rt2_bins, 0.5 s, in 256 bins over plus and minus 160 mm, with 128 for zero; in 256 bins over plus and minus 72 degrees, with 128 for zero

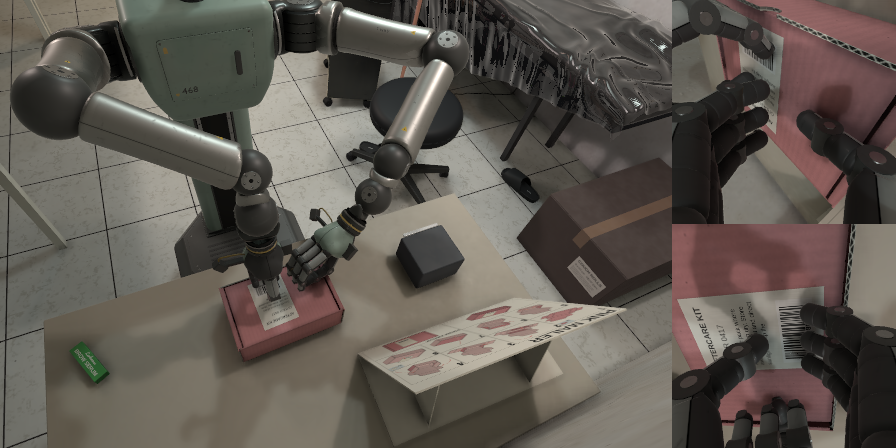R 567 -18 92, 10 0 -99, -99 -1 -10, 24, tips 0 -22 145, 23 21 147, 0 21 147, -23 21 147. L 579 59 101, 24 -73 -64, -2 65 -76, 21, tips 0 19 144, 23 -20 146, 0 -20 147, -23 -20 147. Base. Camera 970 -94 898, -51 28 -81, 39 92 7

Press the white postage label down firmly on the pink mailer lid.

0 128 108 167 128 128 128 172 128 120 128 128 131 127 128 131 127 128 132 127 126 150 167 128 128 128 131 128 136 126 128 121 128 128 121 128 128 121 128 128 128 128
